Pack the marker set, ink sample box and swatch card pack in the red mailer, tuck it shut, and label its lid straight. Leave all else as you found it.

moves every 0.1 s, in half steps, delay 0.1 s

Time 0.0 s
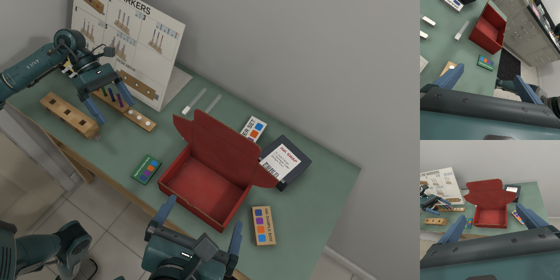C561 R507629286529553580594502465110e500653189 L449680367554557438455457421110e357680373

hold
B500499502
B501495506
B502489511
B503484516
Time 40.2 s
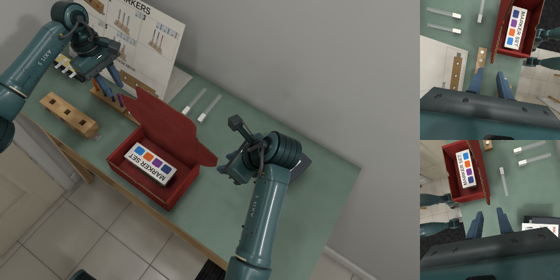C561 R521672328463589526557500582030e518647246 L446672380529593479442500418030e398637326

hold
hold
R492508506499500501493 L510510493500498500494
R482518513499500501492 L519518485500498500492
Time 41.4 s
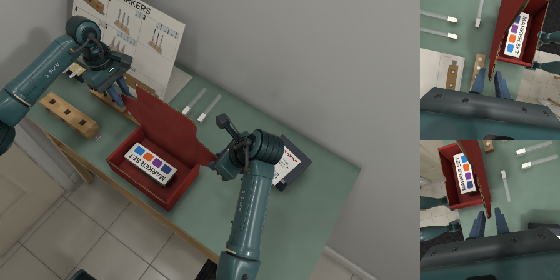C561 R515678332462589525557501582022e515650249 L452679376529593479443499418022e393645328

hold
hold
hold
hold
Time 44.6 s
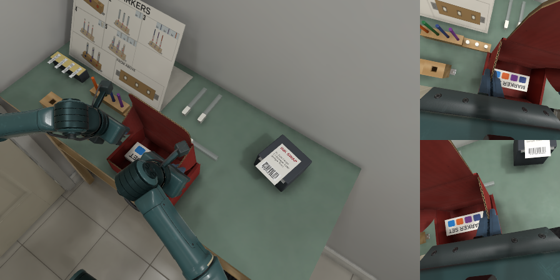C561 R494680327534583545580500440002e518661245 L454680355526588539584500445002e370658332

R487524485527498479500e522502477 L489522482527502479500
R488524486525500482500e515498484 L491522483526502481500
R493520490521500486500e511496488 L494518489521502486500
R494514495514498491500e505496494 L497512492514502491500
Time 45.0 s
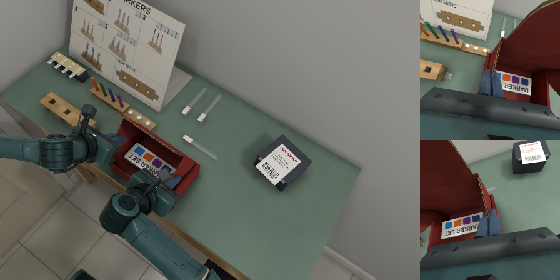C561 R491685323546563562580502440002e522662241 L451686351539571559584499446002e359664330

R497508497507498495500e503498497 L498508496507502495500
Re500500500 L501504499
R499502501 L503500500
hold
L503500500500502500512
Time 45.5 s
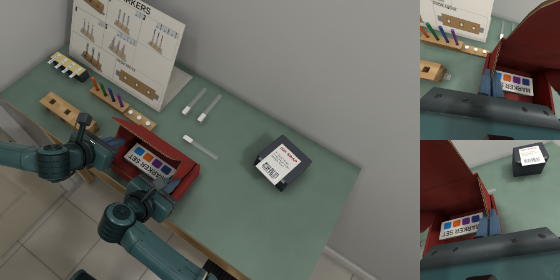C561 R491686323548559565580502440002e523661240 L451687350541567562584499446002e357666329

hold
L500500500500500500500
hold
L499500499
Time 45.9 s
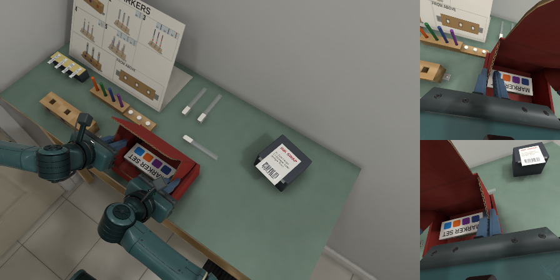C561 R491686323548559565580502440002e523661240 L451687350542567562584499445014e357666329

L491496486
L480492471
L470484459500504500500
L467476456499508501500
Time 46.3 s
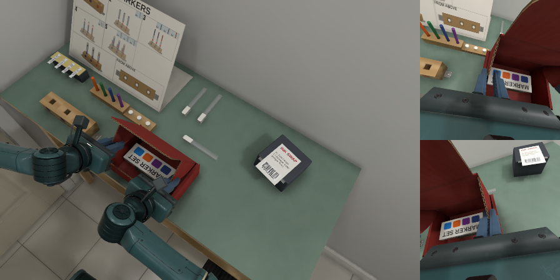C561 R491686323548559566580502440002e523661240 L449686347541567562584498446014e355665329

L475460468499518504500
L487448485500528508508
L494444497500534508500
L499444504500536508514
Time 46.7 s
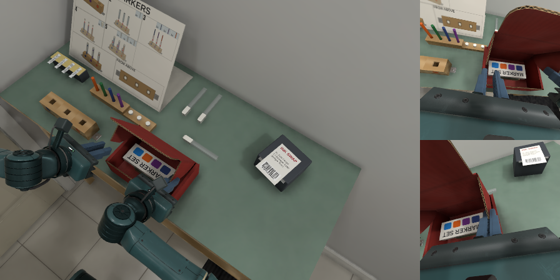C561 R490686323547559566580502440002e523661240 L444678340547568556576501435017e349661328

L503446508499538507500
L507448510499538507508
L512450511502536507500
L515452514502536507507
